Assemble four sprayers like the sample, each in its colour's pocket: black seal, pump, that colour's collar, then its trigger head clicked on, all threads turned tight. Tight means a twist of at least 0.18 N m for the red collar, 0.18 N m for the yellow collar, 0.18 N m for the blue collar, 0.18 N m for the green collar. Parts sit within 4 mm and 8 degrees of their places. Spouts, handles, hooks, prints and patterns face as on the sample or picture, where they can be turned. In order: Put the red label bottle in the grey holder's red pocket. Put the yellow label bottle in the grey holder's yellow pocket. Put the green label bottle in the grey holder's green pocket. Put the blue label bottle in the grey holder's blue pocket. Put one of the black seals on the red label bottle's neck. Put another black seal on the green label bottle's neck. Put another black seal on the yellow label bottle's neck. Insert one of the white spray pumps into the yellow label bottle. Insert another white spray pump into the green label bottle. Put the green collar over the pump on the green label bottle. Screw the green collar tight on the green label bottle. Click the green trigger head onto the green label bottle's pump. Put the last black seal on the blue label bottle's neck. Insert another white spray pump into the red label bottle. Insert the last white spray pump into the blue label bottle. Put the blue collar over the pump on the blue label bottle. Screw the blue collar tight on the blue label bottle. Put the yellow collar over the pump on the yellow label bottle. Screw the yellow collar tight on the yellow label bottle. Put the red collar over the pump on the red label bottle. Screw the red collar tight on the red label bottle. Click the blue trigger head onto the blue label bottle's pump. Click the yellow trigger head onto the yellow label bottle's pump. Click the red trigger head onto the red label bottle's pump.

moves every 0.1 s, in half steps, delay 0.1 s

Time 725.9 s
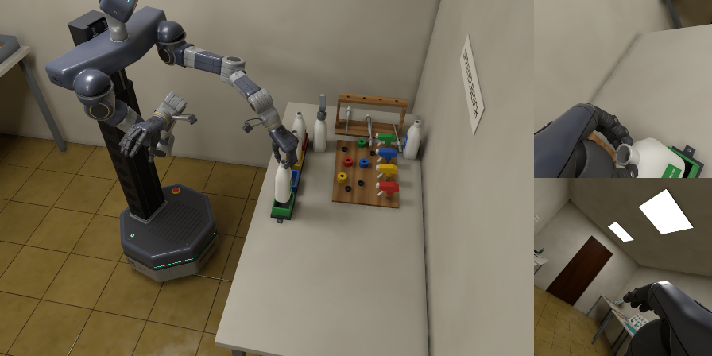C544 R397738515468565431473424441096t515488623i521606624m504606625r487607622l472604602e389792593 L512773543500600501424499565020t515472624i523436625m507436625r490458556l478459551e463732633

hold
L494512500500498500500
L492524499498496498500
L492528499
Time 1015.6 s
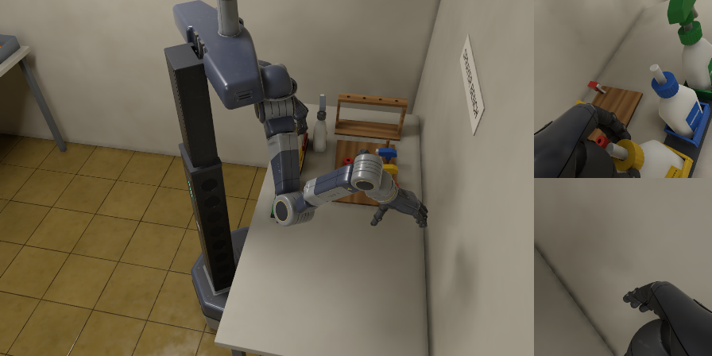C544 R585732442500600500599500515096t515488623i521606624m504606625r487607622l472604602e517739459 L524785604500600500429499571035t515478624i523428625m507428625r490457556l478458551e442737665

L498498506498516498500t500505500i501494500m500495500r500500503l500501503
L498498502500506500500i501496500r500501503
Lm500498500r500502507l501502506
Lr500500504l501501504
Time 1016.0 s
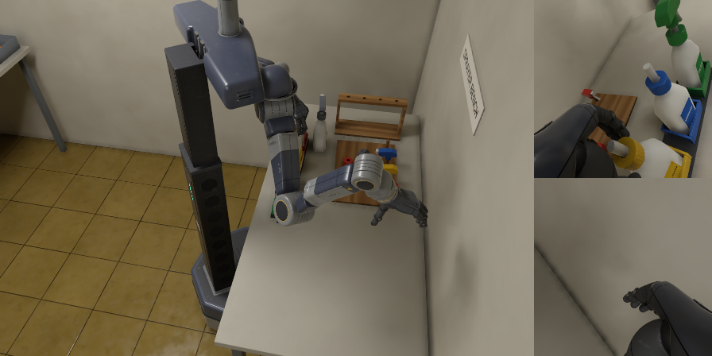C544 R585732442500600500599500515096t515488623i521606624m504606625r487607622l472604602e517739459 L524785604500600500437500578044t515482624i523423625m507423625r490458557l478459552e445734669

Lm499500500r500501503l500500503
Lr500500502l500500502
Lt500491500i500508500m500508500r500501504l501501503
Lt500488500i500512500m500511500
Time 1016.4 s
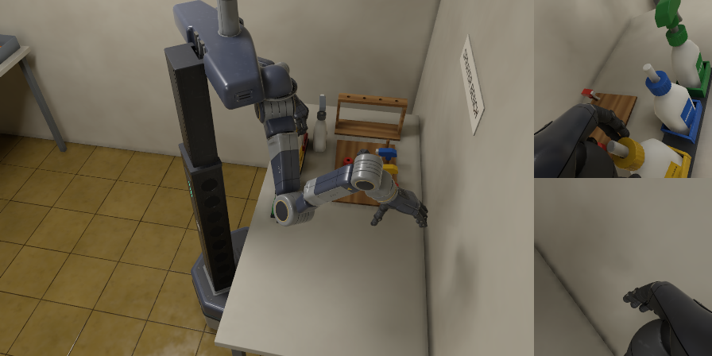C544 R585732442500600500599500515096t515488623i521606624m504606625r487607622l472604602e517739459 L524785604500600500437500577046t515484624i523422625m506422625r490459563l478460558e445734668

Lt500489500i500512500m500512500
Lt500499500i500500499m500499500
Lt501493498i500501499m500499499r500500498l500500498
Lt501487497i499503499m500502498r500500497
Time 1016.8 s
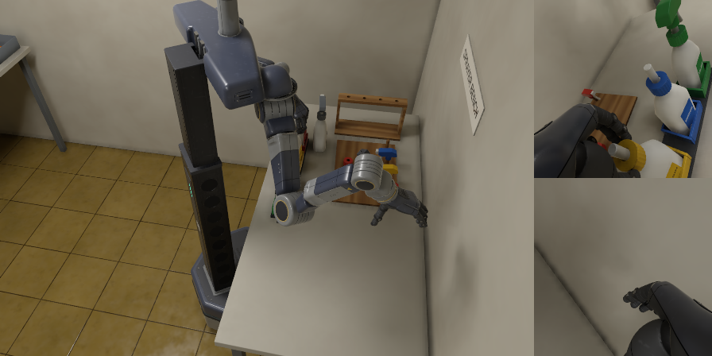C544 R585732442500600500599500515096t515488623i521606624m504606625r487607622l472604602e517739459 L524785604500600500437500577034t515478625i524429625m506430626r490460566l479461560e445734668

L498500502500508500500i499506499m500505498l501500497
L498500502500520500500t501487497i499510498m500508498r500500497l501499497
L498502500500544500500r500500497e543484523
L498500502500574500500l501500498
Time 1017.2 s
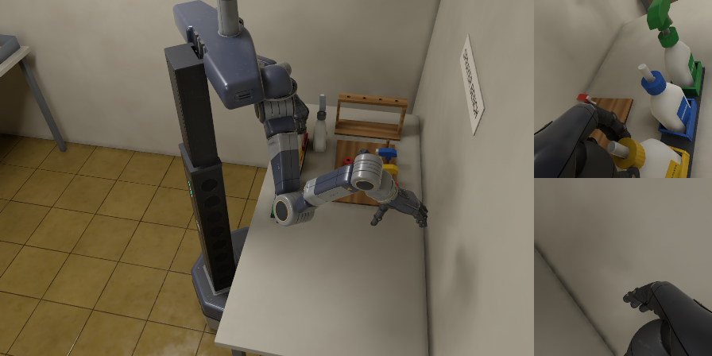C544 R585732442500600500599500515096t515488623i521606624m504606625r487607622l472604602e517739459 L524785604500600500446500584031t516476624i524428625m507430625r490460562l479460556e447733670

L498500502500592500500t500487497r500499497l500500498
L500502500500598500500l500500498
L498500500500598500500
L498500500500598500500m499506499r500499497l500499498
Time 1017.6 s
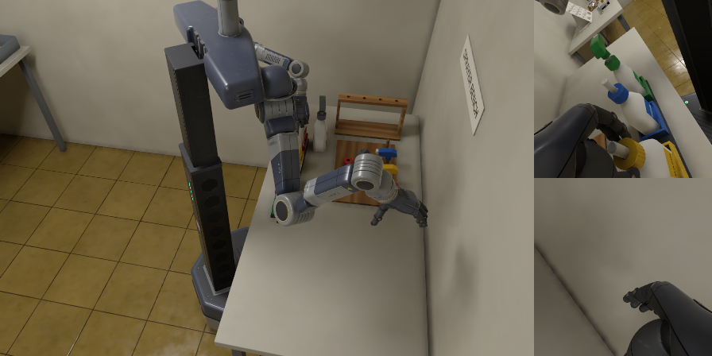C544 R585732442500600500599500515096t515488623i521606624m504606625r487607622l472604602e517739459 L524785604500600500512500599031t516476624i524429625m507430625r490459559l479460554e467728676

L498502500500600500500e614476482
L498500502500600500500
L498500502500598500500
L498502500500598500500r500499499l500499499e595474458
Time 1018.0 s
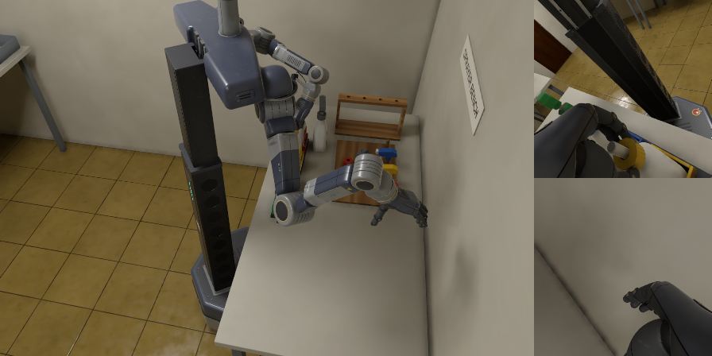C544 R585732442500600500599500515096t515488623i521606624m504606625r487607622l472604602e517739459 L524785604500600500571500570031t516476624i524429625m506430625r490458557l478459552e492723672

L498502500500598498500
L498500500500598500500e578472449
L498502500500598500500e572468447
L496502502500598500500e572448447
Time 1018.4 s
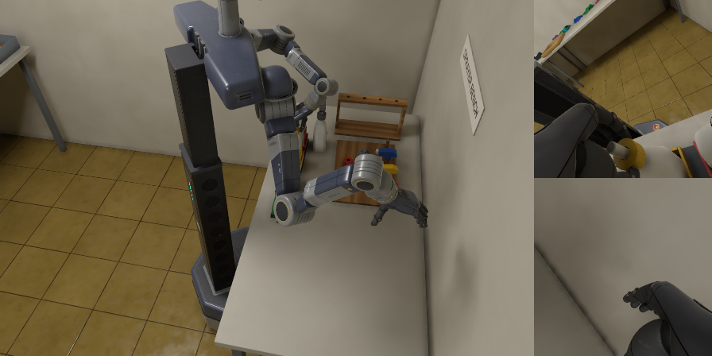C544 R585732442500600500599500515096t515488623i521606624m504606625r487607622l472604602e517739459 L525785604500600500600500503031t516476624i524429625m506430625r490458556l478458551e511717662

L496500502500598500500e562448448
L498500502500598500500
L498500500500586500500e535474458
L496500500500568500500e533460462
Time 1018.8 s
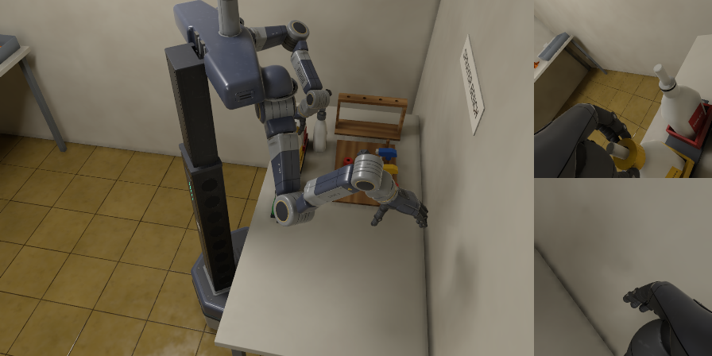C544 R585732442500600500599500515096t515488623i521606624m504606625r487607622l472604602e517739459 L524785604500600500569500427031t516476624i524429625m506431625r490457556l478458551e524708651

L496500500500546500500e526458470
hold
L498500502500504500500
hold
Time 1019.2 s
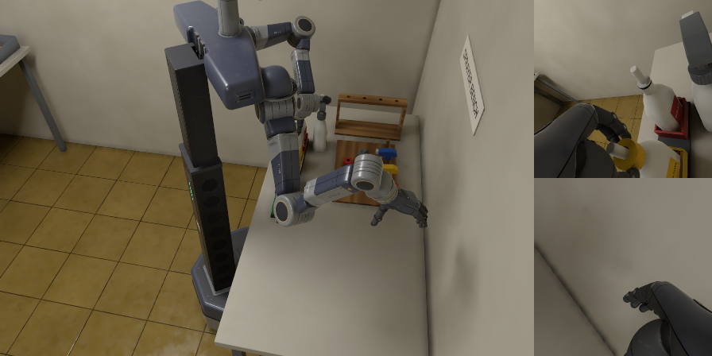C544 R585732442500600500599500515096t515488623i521606624m504606625r487607622l472604602e517739459 L524785604500600500546500411031t516476624i524429625m506431625r490457556l478458551e529701645

hold
Lt500492499i499504500m500503499
L498502500t500499500i500501500m500501500
Lt500501500i500499500m500499500
L498502502500498498500t500502500i500497500m500497500
L498500502500486498500t500503500i500496500m500496500
L496496500500468500500t500506500i500494500m500493500r500501502l500501501
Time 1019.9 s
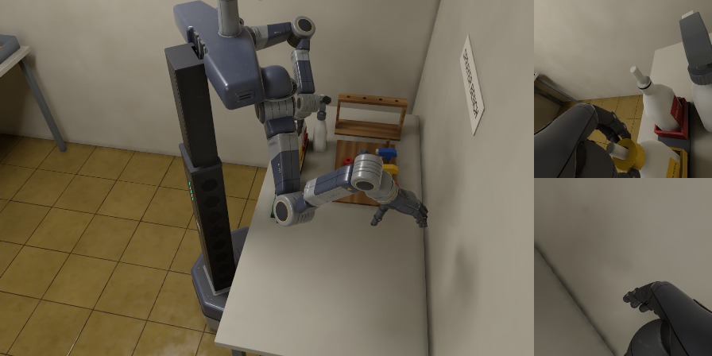C544 R585732442500600500599500515096t515488623i521606624m504606625r487607622l472604602e517739459 L524786604500600500546500411035t515478624i524427626m506429625r490457556l478458551e529701645

L498496500498442500500i500496500r500501504l500502504e484510525
L498500502498418500500l501503504
L498500504500408500500r500501506l501501505
L498500502500406500500e458522551
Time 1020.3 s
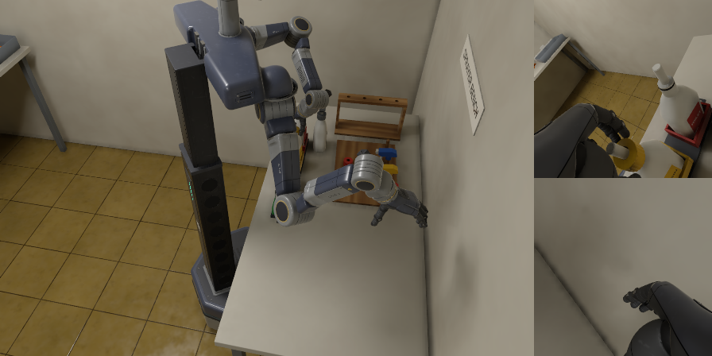C544 R585732442500600500599500515096t515488623i521606624m504606625r487607622l472604602e517739459 L524785604500600500579500438046t515484624i524422626m506422625r490459559l478460554e525704651

L498500502498406500500r500501505l500500503
L498500502498406500500r500500502e444518556
L496498502500406500500r500500502l500500502
L496498502500406500500e428518555
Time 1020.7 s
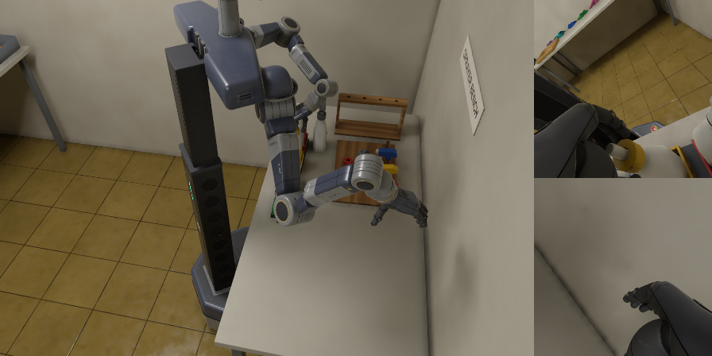C544 R585732442500600500599500515096t515488623i521606624m504606625r487607622l472604602e517739459 L524785604500600500600500497047t515484624i524422626m506422625r490460564l478461558e514709662

L496500502500406500500
L498500502500406500500e410518550
L498500500498406498500e407512544
L496500502500406498500
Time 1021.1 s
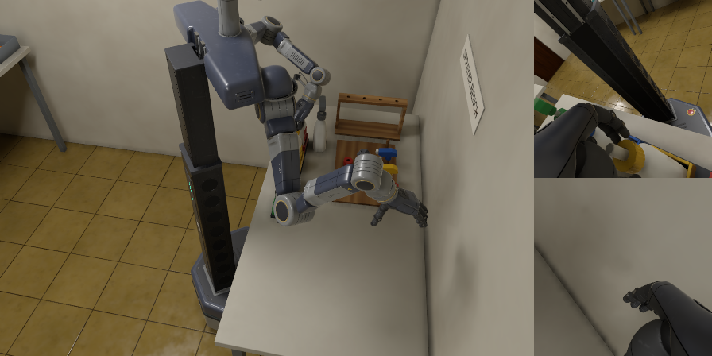C544 R585732442500600500599500515096t515488623i521606624m504606625r487607622l472604602e517739459 L524785604500600500570500571047t515484624i524422626m506422625r490460566l478461559e496713674

L496498502500406500500e400508531
L496498500498406500500
L498500500498406500500e409496518
L496500500500408500500e412510504
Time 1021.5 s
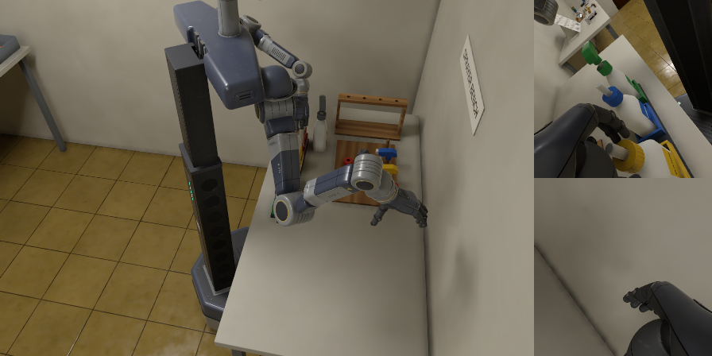C544 R585732442500600500599500515096t515488623i521606624m504606625r487607622l472604602e517739459 L524785604500600500505500600047t515484624i524422626m506422625r490460566l478461559e474715681

L496498500500422500500e414532490
L498498500498442500500
L500500500500468500500
L500500500
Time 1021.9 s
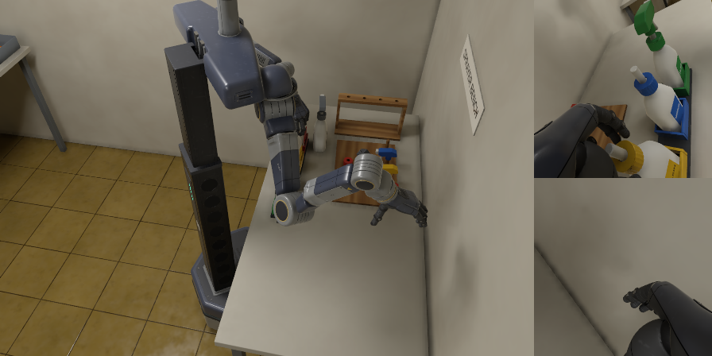C544 R584732442500600500599500515096t515488623i521606624m504606625r487607622l472604602e517739459 L524785604500600500449500586047t515484624i524422626m506422625r490460566l478461559e457719680

L498500502
L498500502500500500500
Lt500496500i500505500m501504500
Lt500488500i500512500m501512500
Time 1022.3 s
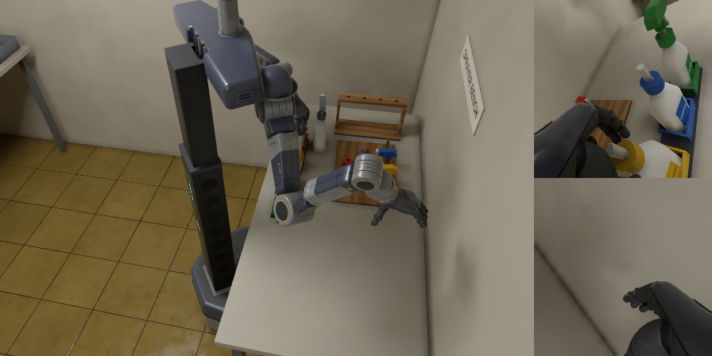C544 R585732442500600500599500515096t515488623i521606624m504606625r487607622l472604602e517739459 L524785604500600500445500583047t515484624i524422626m506422625r490460566l478461559e456720679

Lt500488500i500512500m500512500
Lt500489500i500506500m500507500
Lt500497499i500502499m500501499
Lt501491497i499504498m500503497r500500498l501500499
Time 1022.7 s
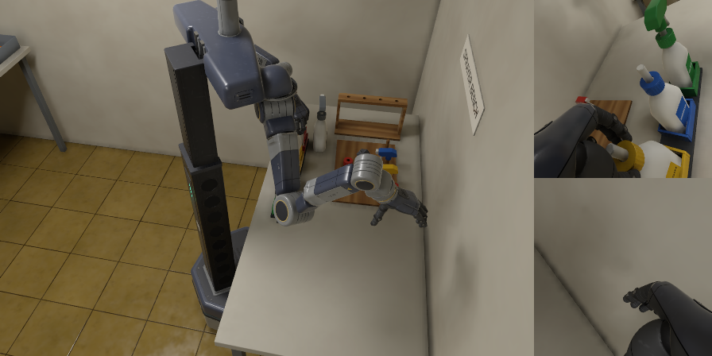C544 R585732442500600500599500515096t515488623i521606624m504606625r487607622l472604602e517739459 L524785604500600500445500583033t515478625i524431626m506430626r490460566l478461559e456720679

Lt501486496i499507498m499506497r500500497l501500497
Lt501485496
L496498500500502500500i499508498m500507498r500500497l501500497
L498498500500514500500t501486497r500500497
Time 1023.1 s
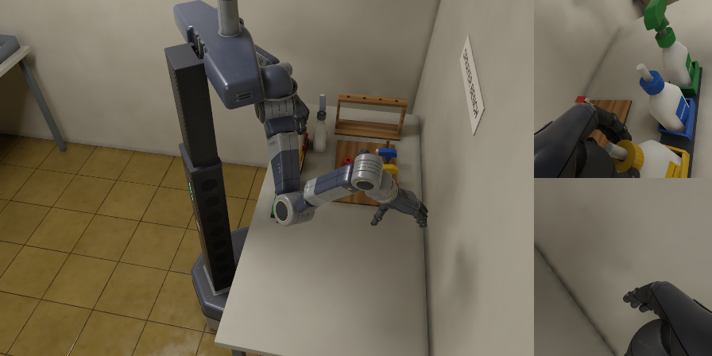C544 R585732442500600500599500515096t515488623i521606624m504606625r487607622l472604602e517739459 L524785604500600500445500583032t515477624i524431625m506430625r490460563l479461557e456720679

L498500502500530500500l500500498
L500502502500558500500r500500497l500500498
L500500500500578498500
L500498500500568498500r500499497l500499498
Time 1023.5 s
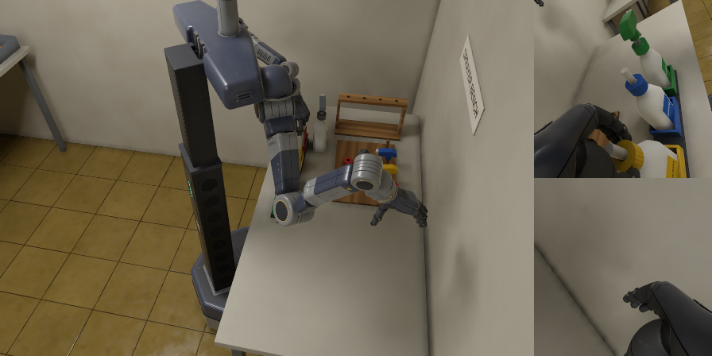C544 R585732442500600500599500515096t515488623i521606624m504606625r487607622l472604602e517739459 L524785604500600500475500597031t516477624i524431625m507430625r491460560l479461554e464716681

L498498500500548500500
L496498500500536500500
L496500500500532500500t500486497r499499499l500499499
L498500500500532500500
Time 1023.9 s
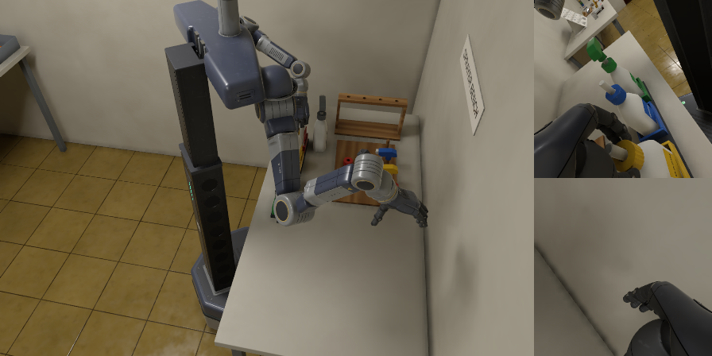C544 R585732442500600500599500515096t515488623i521606624m504606625r487607622l472604602e517739459 L524785604500600500508500600031t516477624i524431625m507430625r491459557l479460552e475715680

L498500500500536500500
L500500500500558500500r500499499l500499499
L500500500500580500500e588490474
L498500500500570500500
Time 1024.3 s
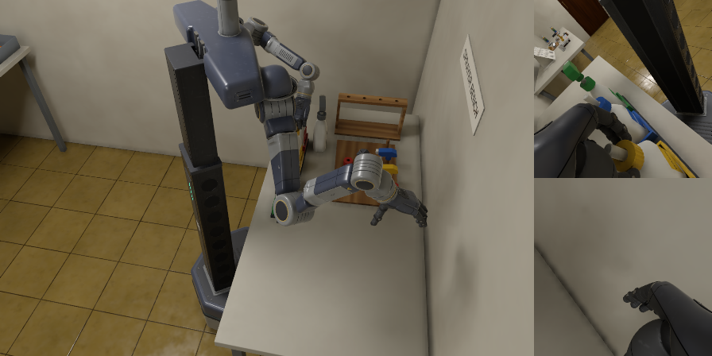C544 R585732442500600500599500515096t515488623i521606624m504606625r487607622l472604602e517739459 L524785604500600500548500588031t516477624i524431625m507430625r490458556l478458551e485716678

L498498500500546500500
L498498502500534500500
L496500502500532498500
L496500500500532498500e535488482
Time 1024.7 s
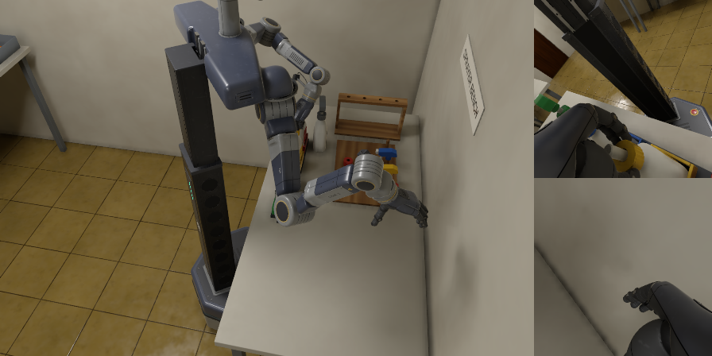C544 R585732442500600500599500515096t515488623i521606624m504606625r487607622l472604602e517740459 L525785604500600499576500565031t516477624i524431625m507430625r490458556l478458551e497714673

L500500500502536500500
L500500502502558500500
L498500500500584500500e567484453
L498500500500596500500
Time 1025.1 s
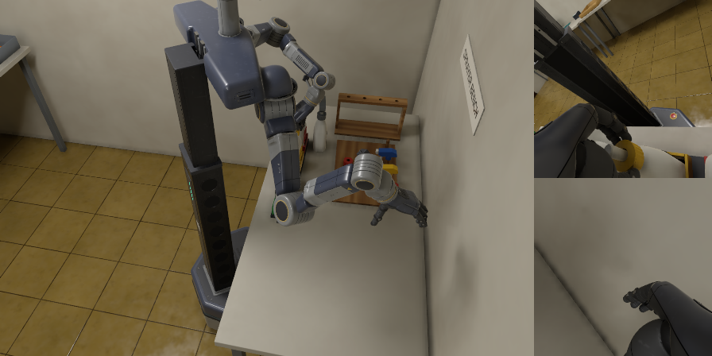C544 R585732442500600500599500515096t515488623i521606624m504606625r487607622l472604602e517739459 L525786604500600500595500531031t516477624i524431625m507430625r490458556l478458551e506712668

L498500500500594500500e564478442
L498500500500572500500
L496500500500548498500
L496500502500534498500
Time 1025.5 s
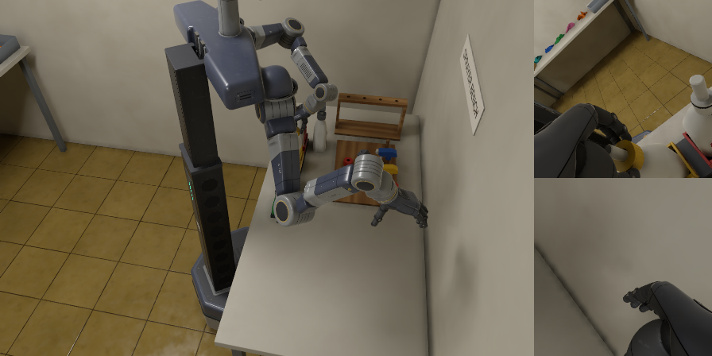C544 R585733442500600500599500515096t515488623i521606624m504606625r487607622l472604602e517739459 L525786604500600500596500470031t516477624i524431625m507430625r490458556l478458551e520708657

L498500502500532500500
L498498502500532500500e517490479
L498498500500532500500
L498500500500532500500
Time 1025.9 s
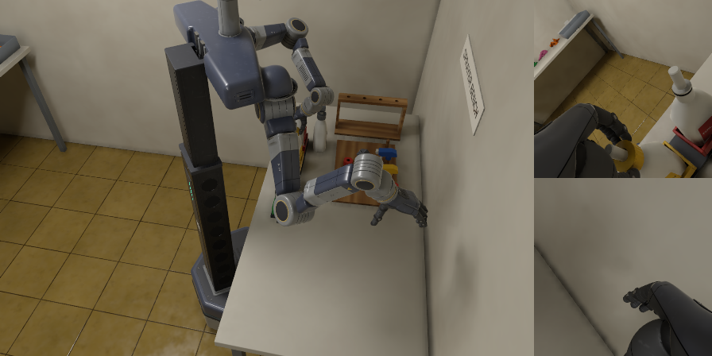C544 R585732442500600500599500515096t515488623i521606624m504606625r487607622l472604602e517739459 L525786604500600500587500450031t515477624i524431625m507430625r490458556l478458551e523706653

L498500502500496500500
hold
hold
hold
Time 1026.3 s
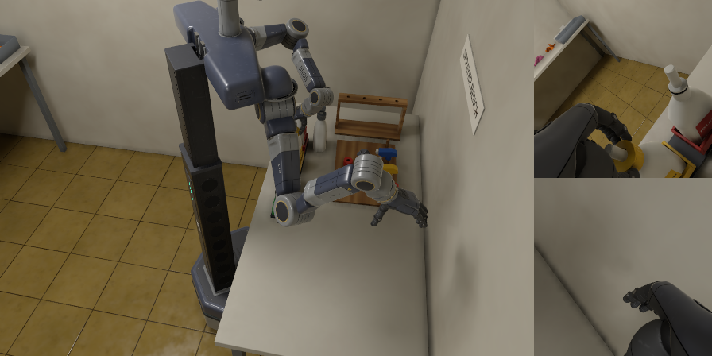C544 R585732442500600500599500515096t515488623i521606624m504606625r487607622l472604602e517739459 L525786604500600500584500446031t515477624i524431625m507430625r490458556l478458551e523706652

L496498500
Lt500488498i499506499m500505499
Lt500496500i500502500m500502500
L498498502t500501500i500499500m500499500
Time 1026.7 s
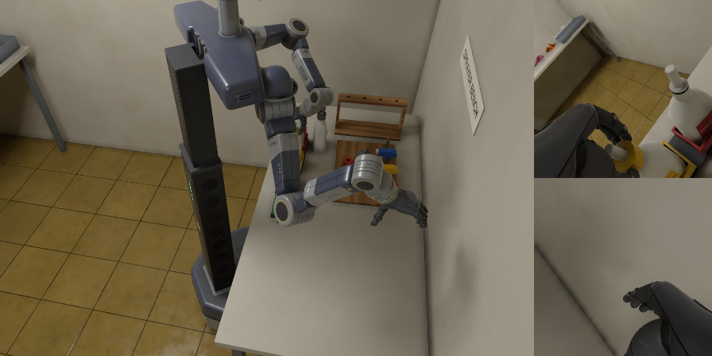C544 R585732442500600500599500515096t515488623i521606624m504606625r487607622l472604602e517739459 L525786604500600500584500446032t514477624i524431625m507430625r490458556l478458551e523706652

L498496502t501502500i500498500m500498500
Lt500503500i500497500m500497500
Lt500504500i500496500m500496500
L498498500t500505500i500494500m500495500r500502503l500500502
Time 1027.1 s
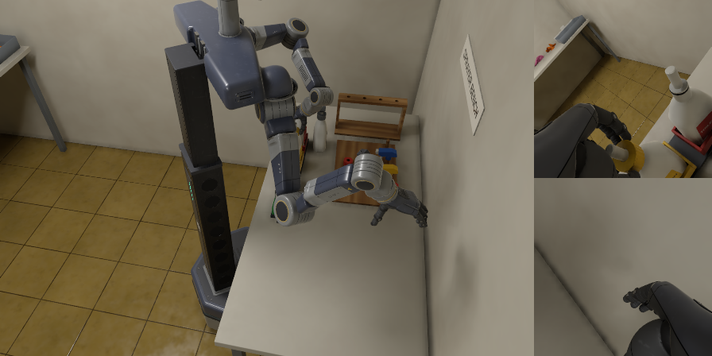C544 R585732442500600500599500515096t515488623i521606624m504606625r487607622l472604602e517739459 L525785604500600500584500446036t515480625i524429625m507427625r490458556l478458551e523706652

Lr500502506l501502505
Lr500502506l501503505
Lr500500503l501502505
Lr500500502l500500503
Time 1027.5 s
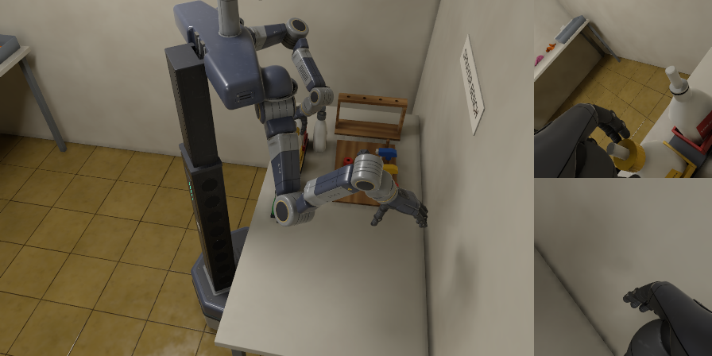C544 R585732442500600500599500515096t515488623i521606624m504606625r487607622l472604602e517739459 L525785604500600500584500446046t515484625i524423625m507423626r490460562l479460556e524706652

L496500502500498500500r500500502l500500502
L496500502500488498500r500500502l500500502
L494502502500472498500r500500502e489504513
L494502502500444500500r500500502
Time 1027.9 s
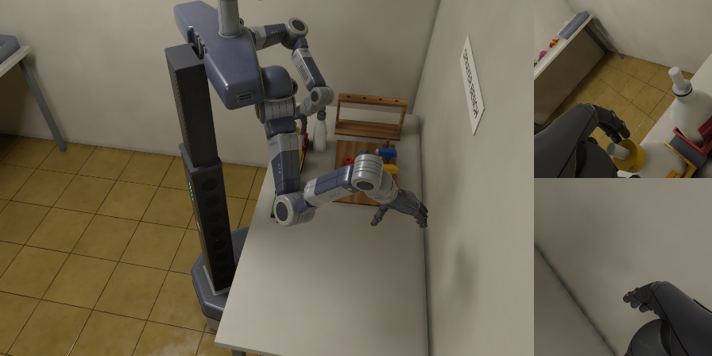C544 R585732442500600500599500515096t515488623i521606624m504606625r487607622l472604602e517739459 L525785604501600500588499452047t515485625i524423625m507422626r490460564l479461559e523707653

L496500502500418500500e459518545
L498500502500406500500
L498500502498404500500e434520558
L498500502498404500500
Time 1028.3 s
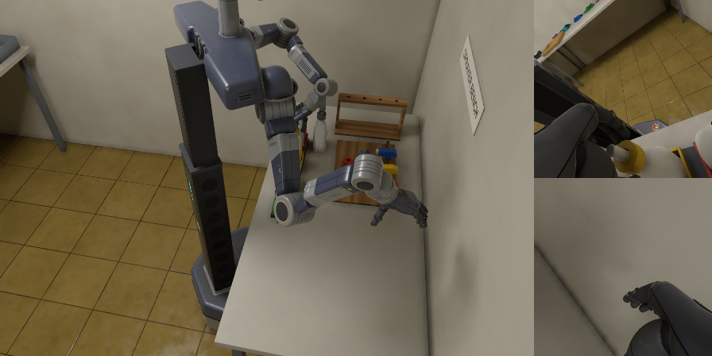C544 R585732442500600500599500515096t515488623i521606624m504606625r487607622l472604602e517740459 L524785604500600500599500513047t515485625i524423625m507422626r490460566l479460559e514710662

L498498502500404500500e418518554
L496498502500404500500
L496500502500404498500e403514545
L496500502500404498500
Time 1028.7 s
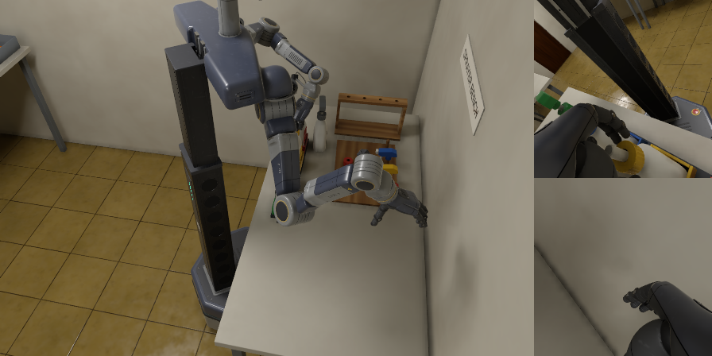C544 R585732442500600500599500515096t515488623i521606624m504606625r487607622l472604602e517740459 L524785604500600500564500576047t515485625i524423625m507422626r490460566l479460559e496714674

L496498502498404500500e396510529
L498498502498404500500
L498500502500404500500e405502513
L496500500500406500500
